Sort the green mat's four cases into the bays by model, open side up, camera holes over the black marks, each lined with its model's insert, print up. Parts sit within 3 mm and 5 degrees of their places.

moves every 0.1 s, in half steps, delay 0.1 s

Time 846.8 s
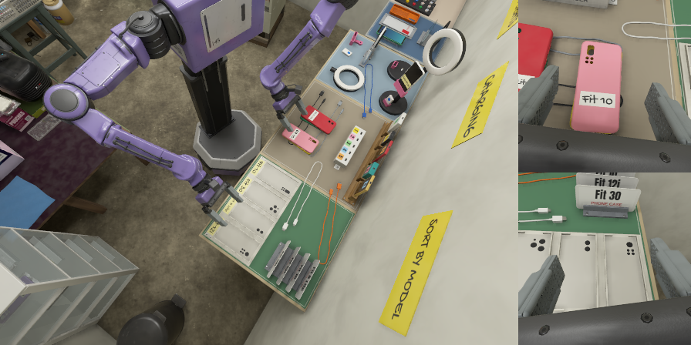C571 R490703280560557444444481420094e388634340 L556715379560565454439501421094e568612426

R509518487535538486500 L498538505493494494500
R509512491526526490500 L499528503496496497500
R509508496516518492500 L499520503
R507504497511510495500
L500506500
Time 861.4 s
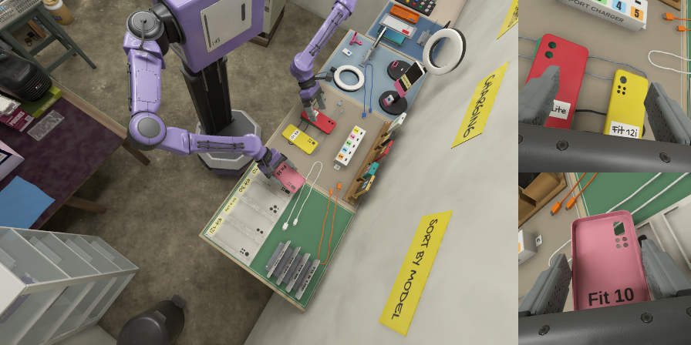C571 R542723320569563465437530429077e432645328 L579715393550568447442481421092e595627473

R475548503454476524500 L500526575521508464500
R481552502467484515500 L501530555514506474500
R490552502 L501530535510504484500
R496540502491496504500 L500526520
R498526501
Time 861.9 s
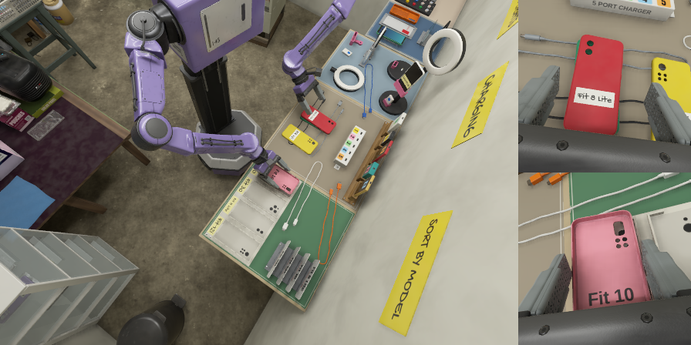C571 R538731321567562459443507418077e435648329 L579720404560564451437499422092e594627469

hold
hold
hold
hold
R500506500 L508518494
R501512497 L516536486500498500496
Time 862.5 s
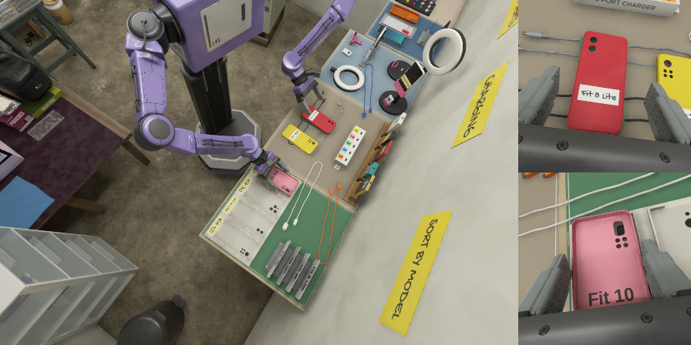C571 R538733321567562459443506418077e436649329 L579721404560564451437500422092e594628468

R501514497 L527560478
R501514497 L532574474
R501510497 L529572477
R502506495 L521560484
R502502495498500501500 L511538490
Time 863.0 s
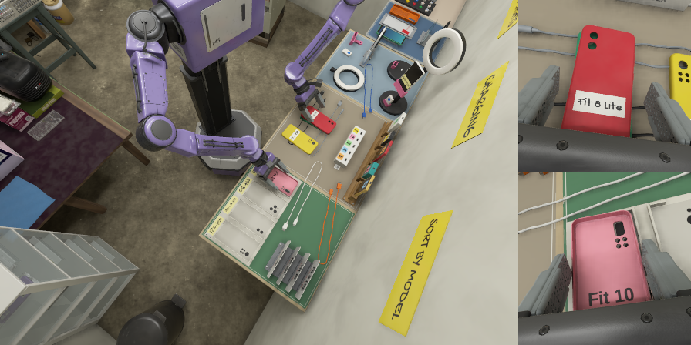C571 R538735320567562459443506418077e436650330 L584732400560564452438500422091e594634464

R500502496 L505520496500500500486
R501502497495500503500
R501504497492500502500
R502504499489500501500
R501504502487500501500 L500506500500500500496
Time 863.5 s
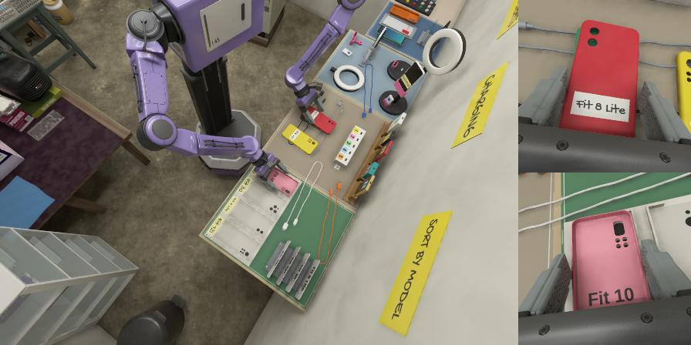C571 R538736320566561457444504418077e437650330 L585735400561563452438500422077e593637463

R501504502
hold
hold
hold
hold
R502500499500500500510
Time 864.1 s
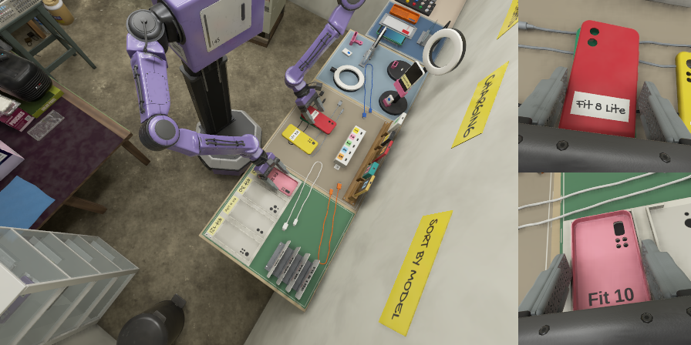C571 R538736320566559454443499417077e438651330 L585735400561563452438500422077e593637463

R502500499500500500508
hold
hold
R500492500 L502496499
R500474500 L500478500
R503454501507504497500 L500456491499498507500
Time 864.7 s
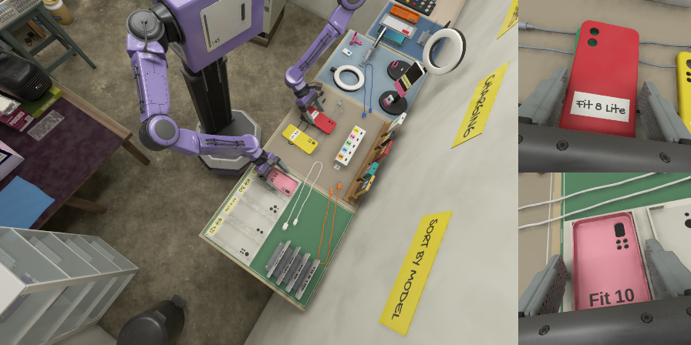C571 R539736320566559454443499417085e438651330 L585735400561563452438500422077e593637463

R507438501518510492500 L495432476492496515500
R514430502534518484503 L489426452484490527500
R519432502549526477500 L483428426474486543500
R523438502561530474500 L478438402467482557500
R523446502568534470500 L476446388463478566500
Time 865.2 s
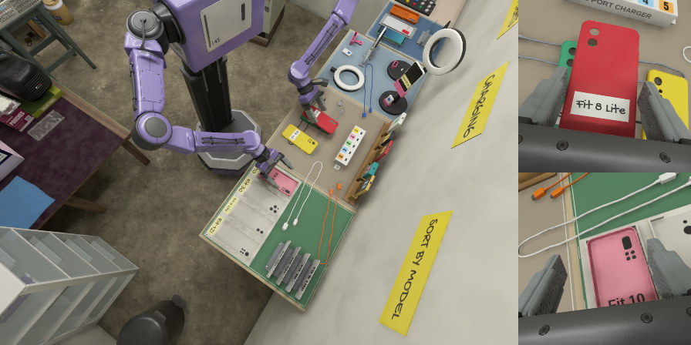C571 R540725321567562458437517424088e435646329 L583724393554567449443485419077e594632468

R523450502571536469503 L474454382461478573500
R521452503571536469500 L471460381462478575500
R519454502572536471500 L471466381460478576500
R518458500572536471500 L468468380461478578500
R518460500573536472503 L468470380461478578500
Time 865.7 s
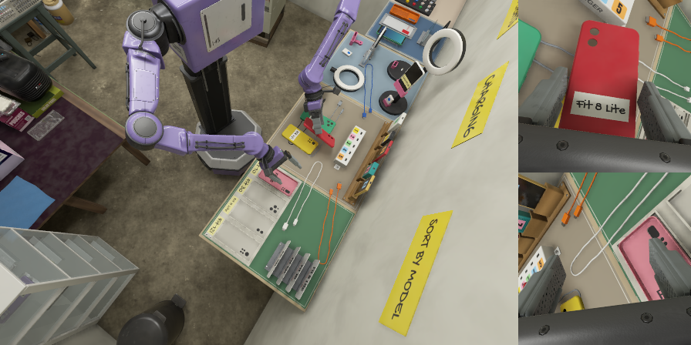C571 R544716321570565472430557458091e430645328 L579716371530573438471445422077e595634471

R518462500571538473500 L469472382463478577500
R518462500571538473500 L470474384463480577500
R517462499571538473500 L470476388465480576500
R518466500570536474500 L471478395468482573500
R519470498566534476500 L472480407471484566500
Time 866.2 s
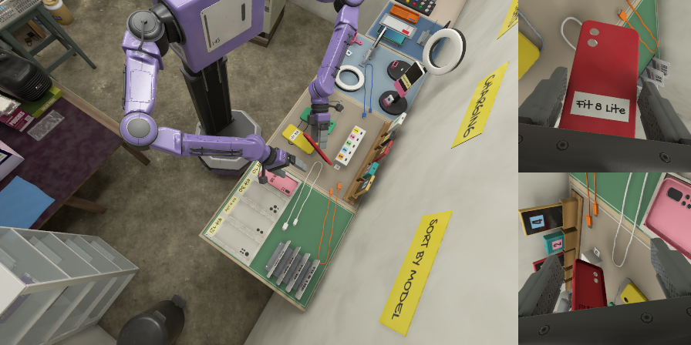C571 R548709321576563484437577507094e427646328 L574711349506564424514424437077e593642466

R522478499561530478500 L476482421476488558500e478556473
R526486499551524483500 L481486436481490549500e480552481
R527494501538518487500 L486490451484494536500
R528500503525512493500 L492494468490494525500
R521504503 L494496483493498514500
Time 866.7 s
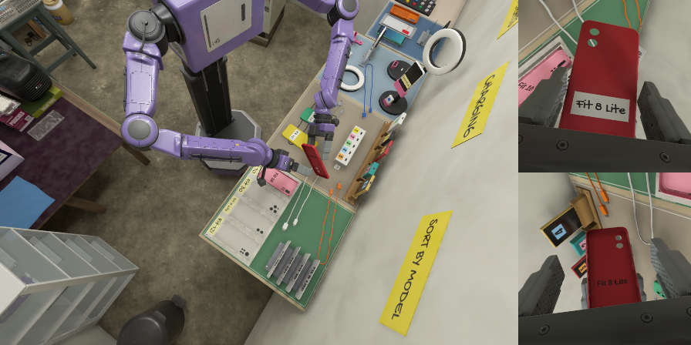C571 R552705321581558492451575544094e427649329 L570708336492552415544425450077e590651461

R514504502 L497498493497498508500
L498500496
hold
hold
hold
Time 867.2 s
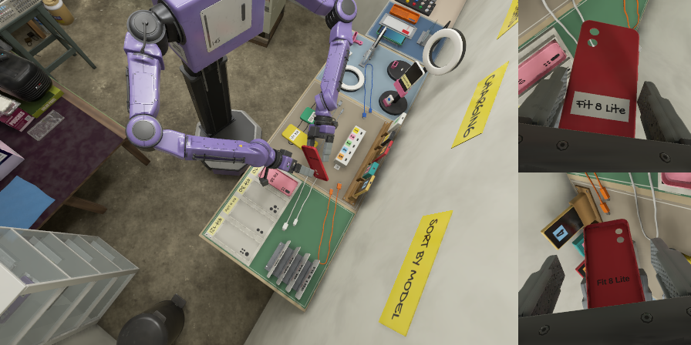C571 R554706321581558492452573548094e430650329 L570708334490550414548427452077e589653460

hold
R516508506
R536516512500500500495
R559526519500502500500
R575532522
R571530524
R559524521
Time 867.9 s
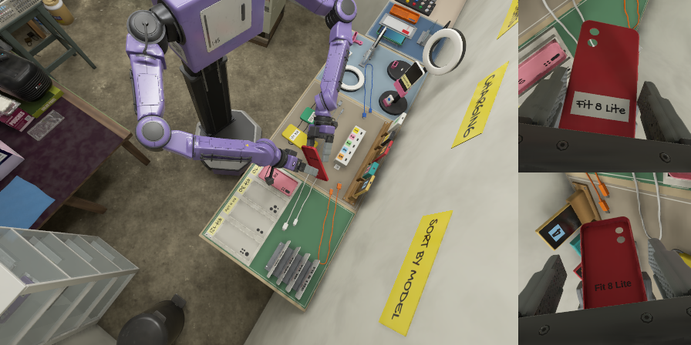C571 R561709323581558492452574548089e436653330 L570708334490550414548427452077e589653460

R535514514
R519506507
hold
hold
hold
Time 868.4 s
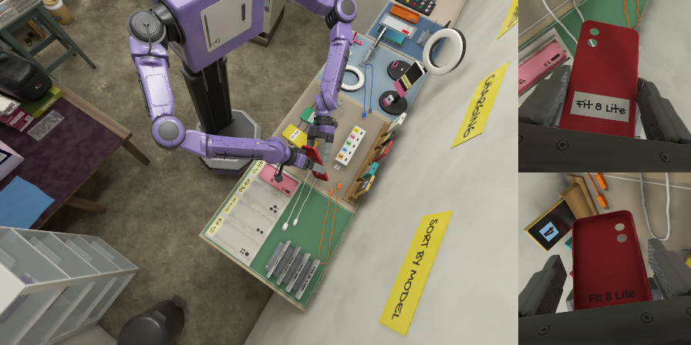C571 R568712326581558492452573548089e444656333 L570708334490550414548427452077e589653460

R501500502498500501486
hold
hold
R500498500500500500496
hold
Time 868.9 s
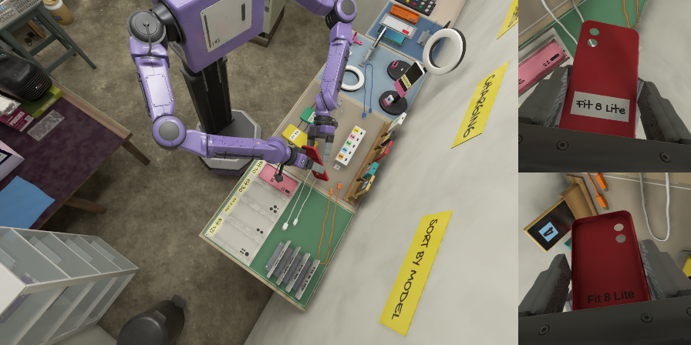C571 R569712326581558491452574548077e444656333 L570708334490550414548426452077e589654460

hold
hold
hold
L498500501500500500512
hold
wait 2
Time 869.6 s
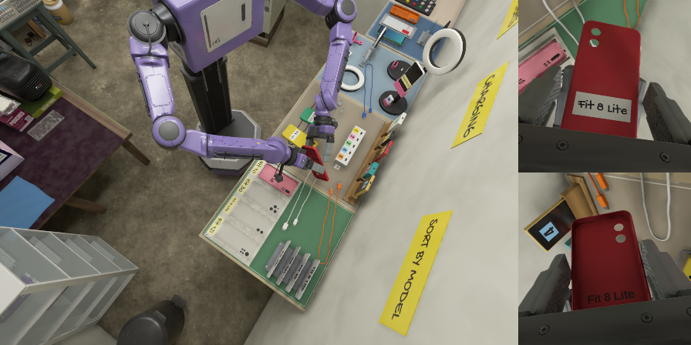C571 R569712326581558491452574548077e444656333 L569708334490550414548427452089e589654460

R491500495 L506498508
R478500482 L515494524
R457500465492496502500 L526492545502502495500
R440500447478490506500 L534494568506506484500
R423504434463482511500 L534500586512512470500
R415506427446474517500 L530510601519516451500
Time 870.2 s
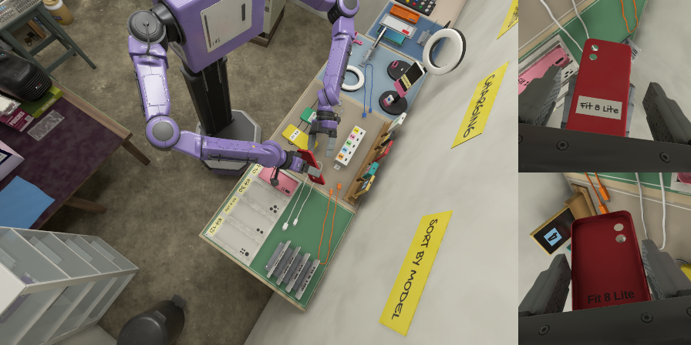C571 R563712321580559490450575543077e440654331 L573707340491551415545425450089e590652464

R410510425436468519500 L524518608525520440500
R409512423429464522500 L519522611529522429500
R410514425425462524500 L514522610531524426503
R411514427426462526500 L511522609534524422500
R410514430424462527500 L509522608534524422500
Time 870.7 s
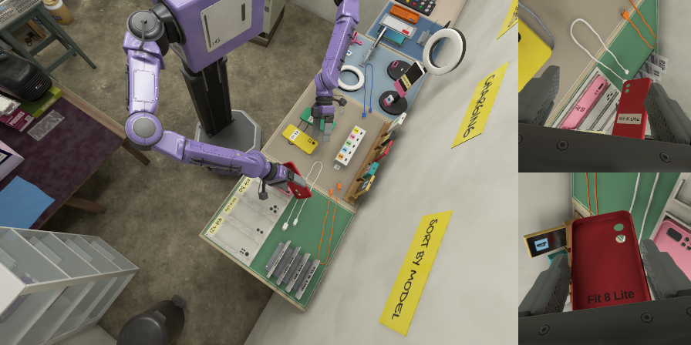C571 R547714307576562481437577498077e430646328 L577710360504566425507425435092e594643476

R407514429427462528500 L509520608536524421500
R405518430427462528500 L509518608536524421500
R404520428428462529500 L509518608536522421500e503476516
R403522429428462529500 L509518608536522421500e502482508
R400528428429462531500 L507518609536520421500e503486501
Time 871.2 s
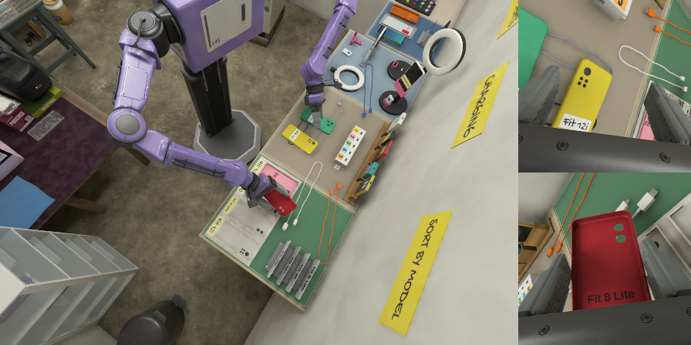C571 R530717293572563470432553449077e421641328 L578714380528574439464449422092e595636481

R403532430432464530500 L507518605534520427500
R409540437440468528500 L505522599532516432500
R422548446451474523500 L505526586526514442500
R441556459464480517500 L504532571522510452500
R458560471475488512500 L504536551516508464500
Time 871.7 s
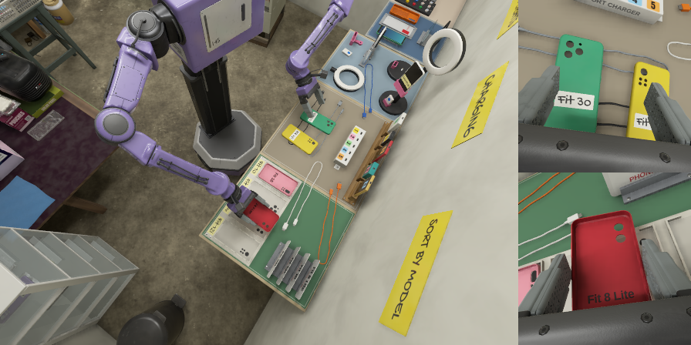C571 R513724281569560460441515421077e412642330 L579718398553568449440487421092e595634480

R478556486 L503536534
R489544494 L502528519
L500518509
L500508504501500497500
hold
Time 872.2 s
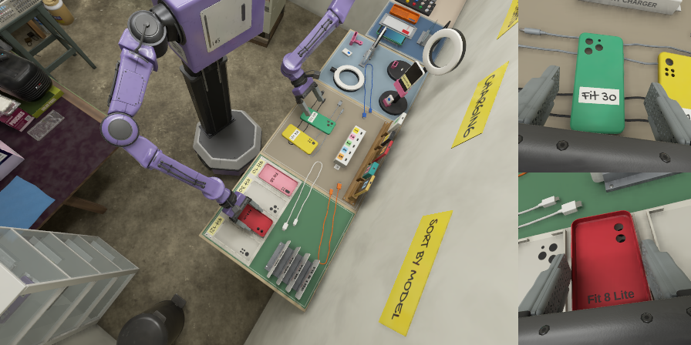C571 R509732278568559458443506418077e411650332 L579723404560564451437499422092e595637476

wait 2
R500500500
R500504500 L505510496500498500500
R500508500 L511526490500494500500
R500514500 L521548484500490500496
R502514499 L528568476500486500500
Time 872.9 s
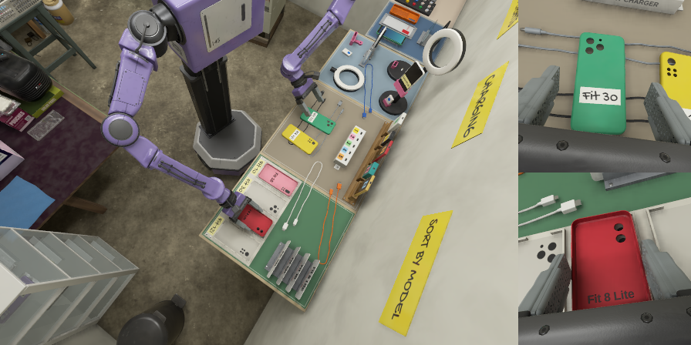C571 R509733279568560458443506418077e411652332 L580725403561563452438500421092e595638473

R502514499 L530574475500486500500
R501508497 L526568479500488500500
R502504495 L516550488
L508530494
R500502496496500502500 L504514498501500502486
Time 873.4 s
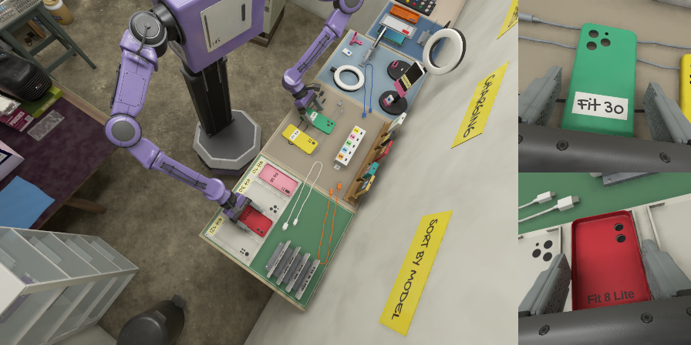C571 R510735278568560458443506418077e412653332 L584737400565563457445500417088e593645466

R499502498494500501500
R500502500489500501500
R499504503487500501500 L500502500500500500500
R501502502489500501500 L500502500500500500496
hold
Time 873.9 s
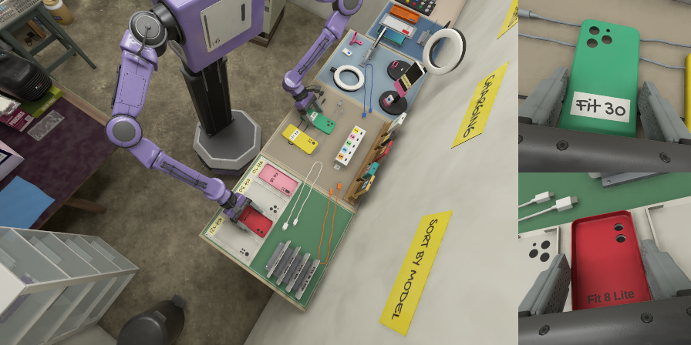C571 R510736278568558455444502418077e411656334 L585738399564563457445500417077e592646466

R501500502
hold
hold
hold
R500500500500500500510
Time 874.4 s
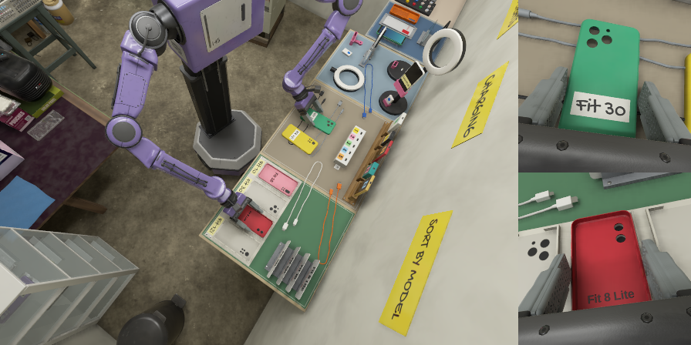C571 R510736278568557454443500417077e411656334 L585738399564563457445500417077e592646466

R500500500500500500508
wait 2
R500498500 L500498500
R500482500 L500484500
R502462504502502499500 L499464498499500503500
R507442514510506493500 L493440486495498509500
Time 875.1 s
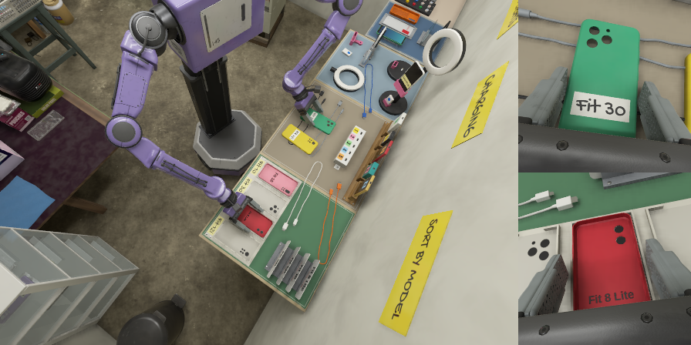C571 R510736278568557454443500418085e411656334 L585738399564563457445500417077e593645466

R514430529523512487503 L486424469490494520500
R522430547541520479500 L471422443479492536500
R529436562555526472500 L459426418471488551500
R535446570564532468500 L452436397465486563500
R537454575570534465503 L447444388462484569500
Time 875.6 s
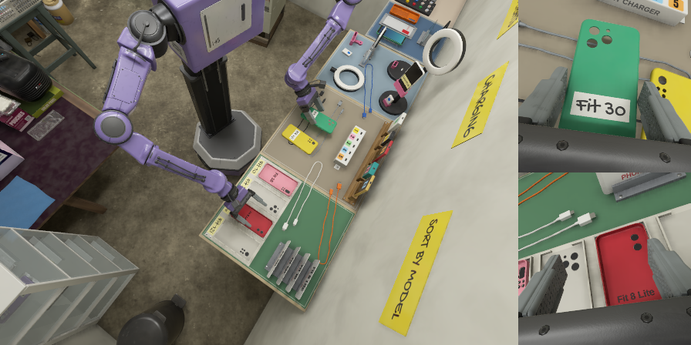C571 R512724284569558457438518424088e408648332 L582726393556569454449486415077e594640471

R537458575572534464500 L445450382460484574500
R540458576572534466500 L442454381458484575500
R540458576573534468500 L441458379459484577500
R542460575573534468503 L443462379458484575500
R544460574576534469500 L443466379459484577500
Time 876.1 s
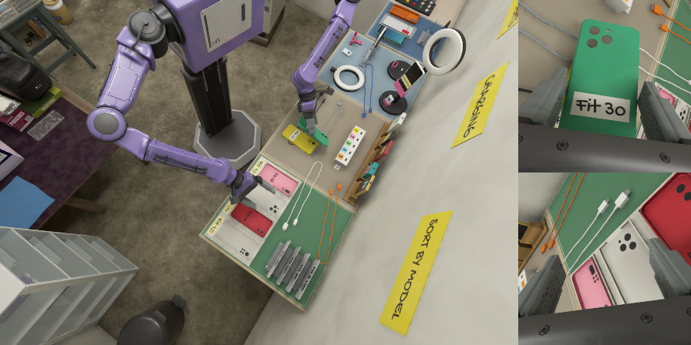C571 R519716297573560468432560457091e406645332 L572717372529575440473446420077e594642471

R545460572576532469500 L443466379458484575500
R548458570577532471500 L445468382458484575500
R550460569575530472500 L447470388459484572500
R553464566570528474500 L454474398463486566500
R554468559564524477500 L460478410467486557500
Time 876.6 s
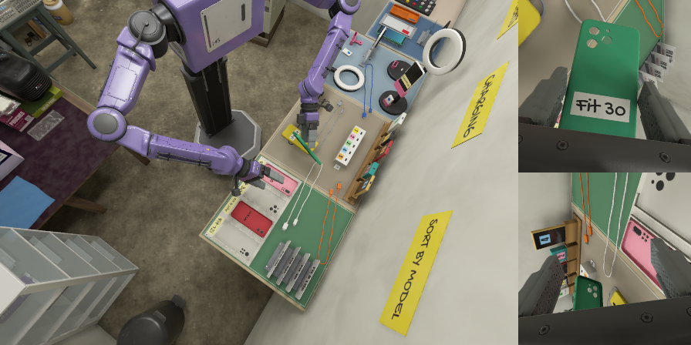C571 R528708312580558482444582512094e407646332 L561710347501562421516422439077e590654465

R554476550553520482500 L468482427474490548500e465568477
R553486537542516485500 L475488441480492538500e464566484
R548496526529510491500 L481492460486494526500e471552489
R538502515517506494500 L488496475491496518500
R526504508
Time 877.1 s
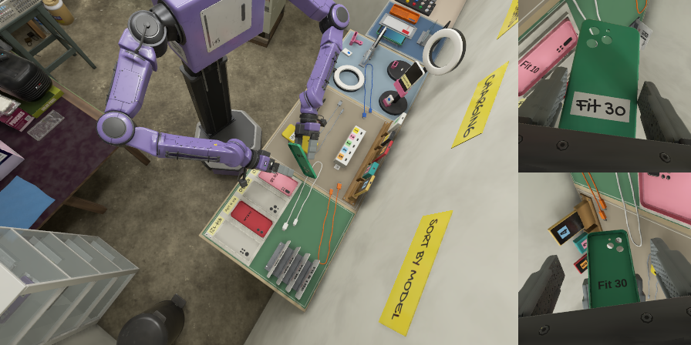C571 R537704320583554489455579542094e411650332 L556707335491548413540422452077e585663462

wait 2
R500500500
L500500500
hold
R503500501
R518506505
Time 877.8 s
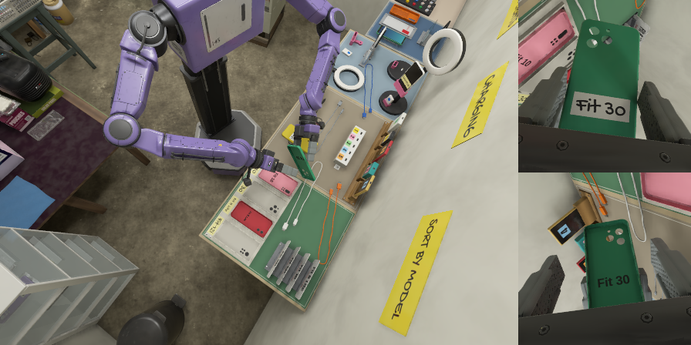C571 R540705321584553490456578545094e414651331 L555706333490546412544422455077e584665461

R538514511500500500495 L500500500
R562524519
R578530525500502500500
R574528525
R561522522
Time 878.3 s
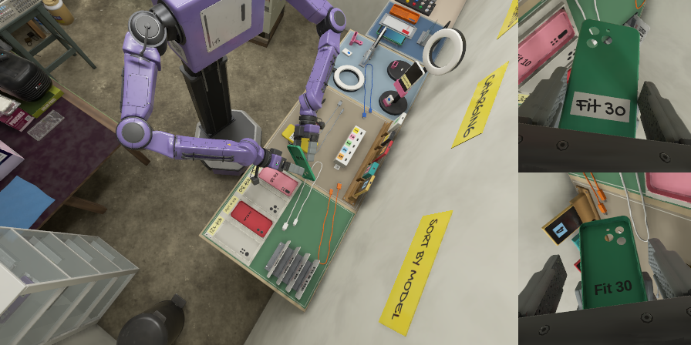C571 R549708324584553490456578545089e420655331 L555707333490546412544422455077e584665461

R538512515
R519506509
hold
hold
hold
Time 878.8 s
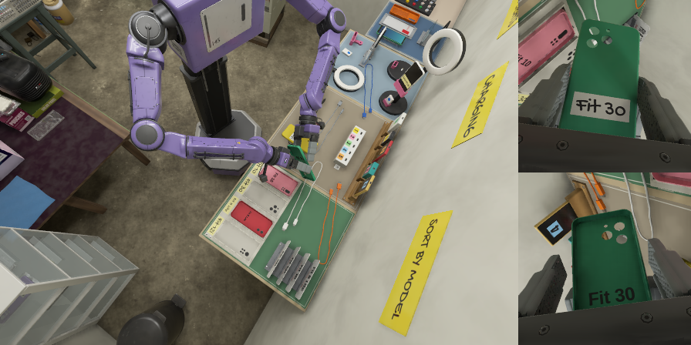C571 R555711326584553490456578545089e428660333 L555707333490546412544422455077e584665461

R500500500500500500486
hold
hold
R500498500500500500496
hold
hold
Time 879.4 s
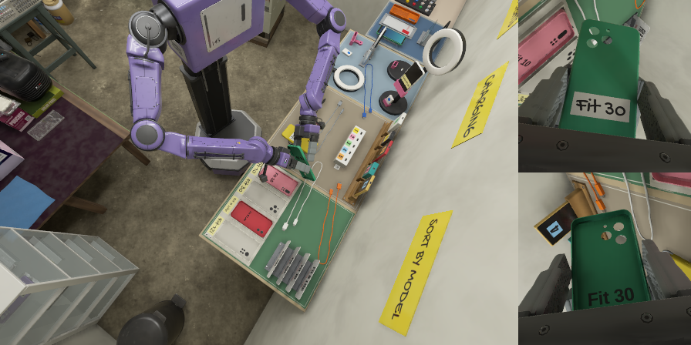C571 R555711326584553490456578545077e428660333 L556706333490546412544422455077e584665461

hold
hold
L500500500500500500512
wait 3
R490500493 L504498509
R475500481498498501500 L515494526
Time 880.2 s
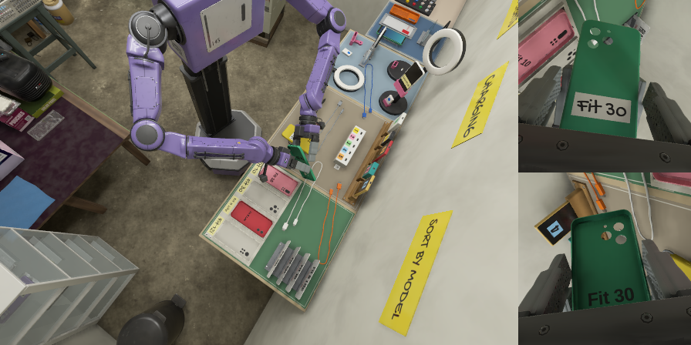C571 R555711326584553490456578545077e428660333 L556706333490546412544422455089e584665461

R459502469489494505500 L524494546503500492500
R446506459472484511500 L526498565510502478500
R442512456456474519500 L520508577518506458500
R441518455440466524500 L511516581527510441500
R445522457431462528500 L502524581535512428503
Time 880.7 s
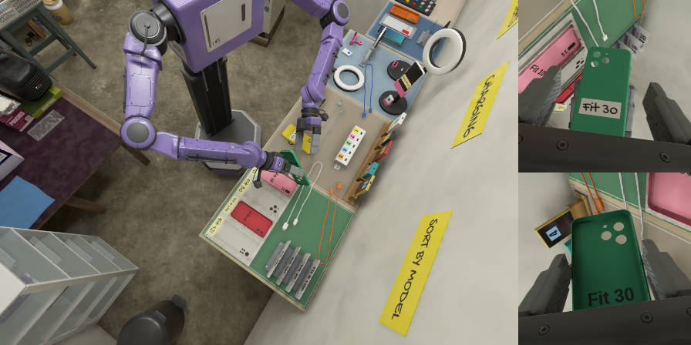C571 R546712319581557488447581526077e423652330 L559707344496553415531420449089e588661469

R446524459426460530500 L496528577538514420500
R449524462424460531500 L493528574541514419500
R452524463422460532500 L492526572542516416500
R454524462422460532500 L492524572543516418500
R454524462423460534500 L492524572543518418500
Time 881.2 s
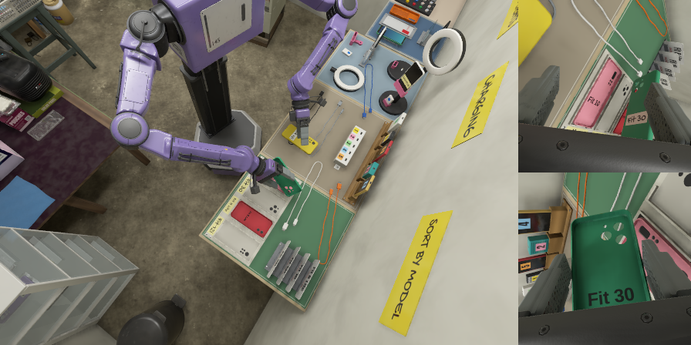C571 R537716312574564479433569472077e420646329 L558712358520569431486432428092e590652464

R453526460423460534500 L492522572543518418500
R453528460422460532500 L491522570545518417500
R453532460426460530500 L491522570544518420500
R455534461429462529500 L492524568544518424500
R461542463439468524500 L493526561539516433500
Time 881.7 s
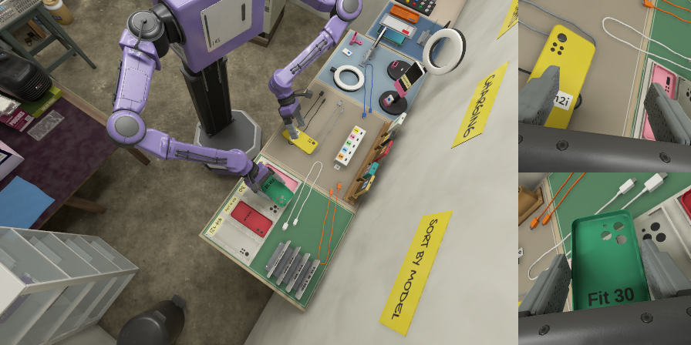C571 R528722304569564466436531430077e418644329 L556716371549569446452470418092e588643450

R467550471450476521500 L496530553533514443500
R477554480465484514500 L498534538524510458500
R486554489 L501534526518506472500
R494542496 L500528513510504484500
R497528499496498502500
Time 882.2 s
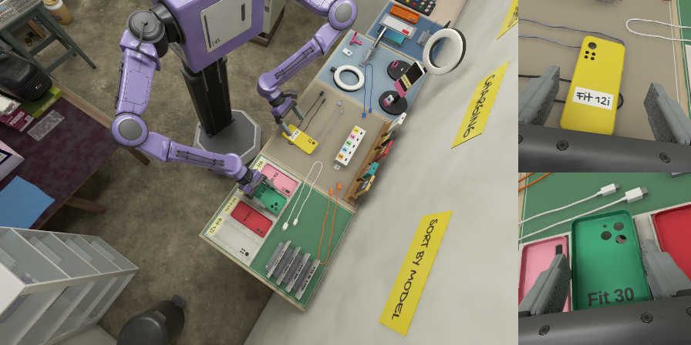C571 R524730300567561459443508418077e418648330 L555722378563562453442497419092e582640439

hold
R500506500
hold
hold
hold
R500506500 L509518496500502500500
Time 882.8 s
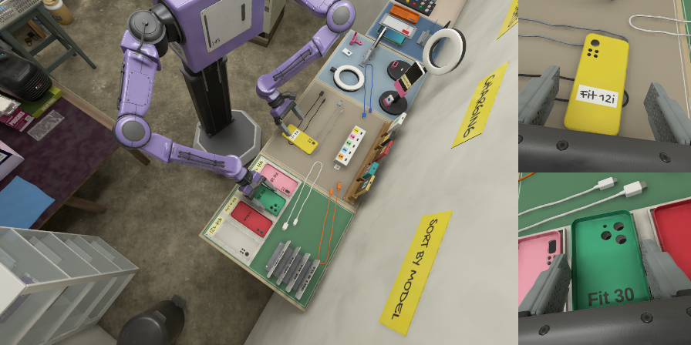C571 R524733300567561459443506418077e419650330 L555723378564562454441500419092e580641437

R502512499 L517536490500504500496
R502516499 L529560482500506500500
R501514497 L534574478500508500500
R500510496 L530574479500508500500
R500506496 L524562485
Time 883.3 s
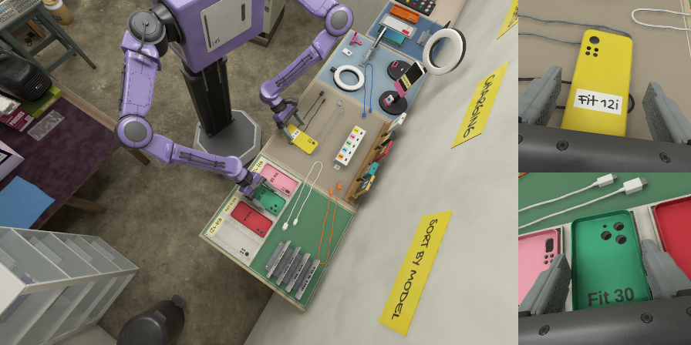C571 R524735300567561459444507418077e420651330 L559731376562562452439500421088e580645438

R500502496 L513540490
R500502496497500499500 L505520496500502500486
R500502496494500501500
R501502497491500500500 L500502500
R502502499489500501500
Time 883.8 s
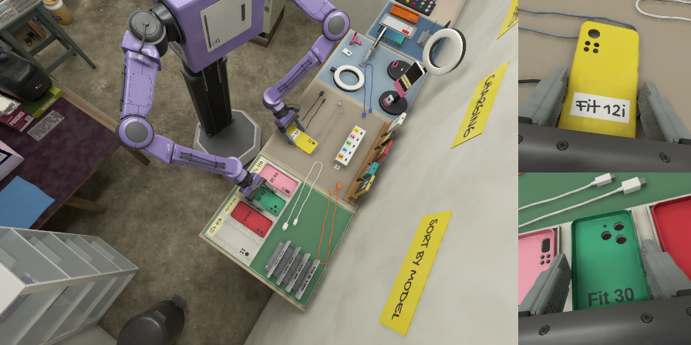C571 R524736299567561458444505418077e420652330 L561738374562562451438500422077e580650439

R503502501489500501500
R501502502 L500502500500500500496
R501502502494500501500
hold
hold
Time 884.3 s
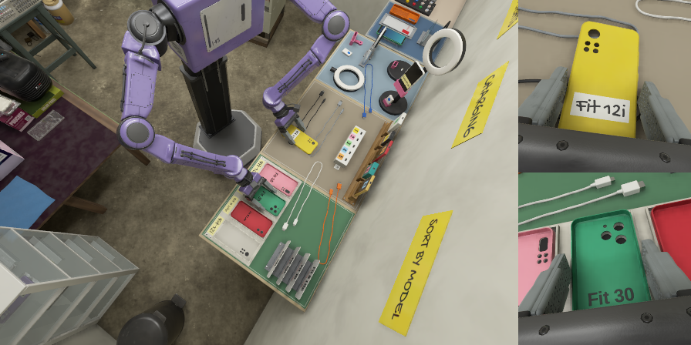C571 R524736299567558454444501417077e420654331 L561738374562562451438500422077e580650439

hold
hold
R501500502500500500510
R501500502500500500508
hold
hold
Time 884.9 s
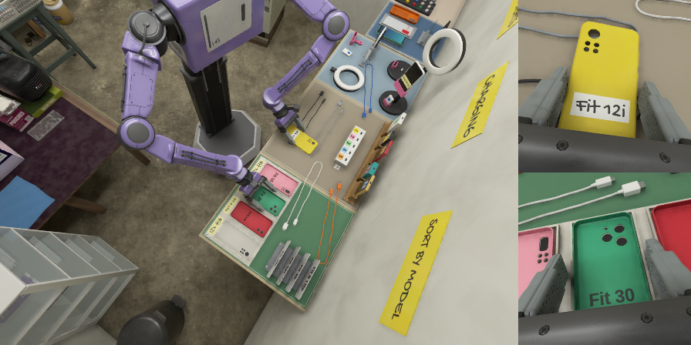C571 R524736299567558454443500418085e420654331 L561738374562561451438500422077e580650439

R500498500 L502500499
R500482500 L502484499
R502464499502502499500 L502466499499500503500
R509444505513508494500 L502444490496498511500
R518434509525514488503 L503430479490496520500
R528434518542524480500 L506426460484492536500
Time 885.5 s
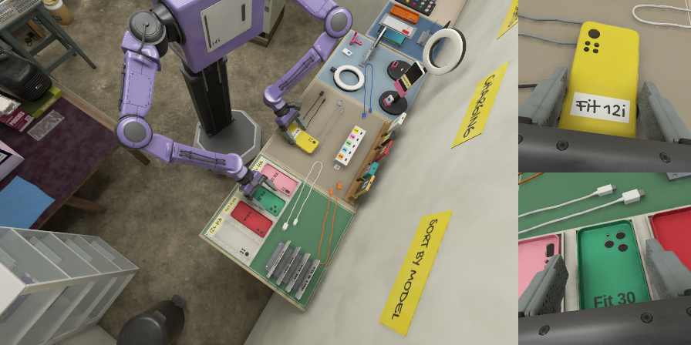C571 R525730300567559455441505419088e419650330 L561732373560563450438497422077e582647441

R537440522554530475500 L507430444475488551500
R541448525563536470500 L509438430470486563500
R541452527567538469503 L510444422466486569500
R540454530569540468500 L512450417465484572500
R540456530568540466500 L512454417464484574500
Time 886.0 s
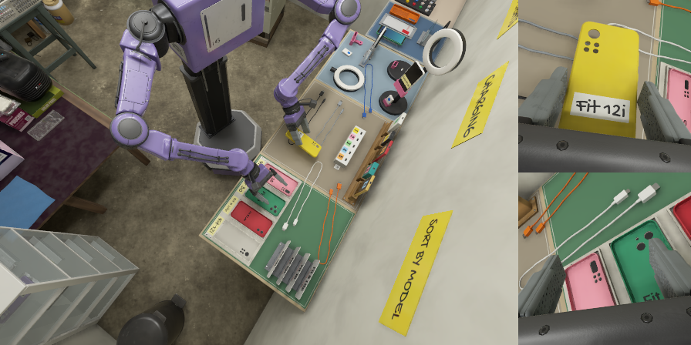C571 R532720304569563463430543443091e420647329 L563720361539572442453462421077e588646453

R540458530568538466500 L511458415464484574500
R539458531570538465503 L512462417464484574500
R538458529570538465500 L511464415464484574500
R538458529569538463500 L512466417464484574500
R538458529567538464500 L512466417464484574500
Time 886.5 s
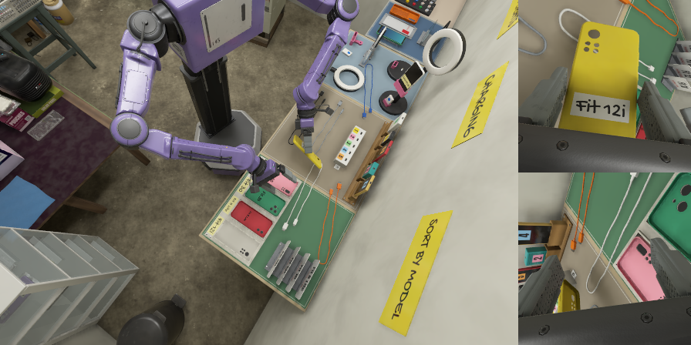C571 R538713309573562472433572483094e420648329 L565714347515570430483432428077e589651459

R538460529567538464500 L513468419464484574500
R539460526564536466500 L513470423466486569500
R539466522558532468500 L512472431470486563500
R541474516549528473500 L510478440474488552500
R539484513538522478500 L508482452480490542500
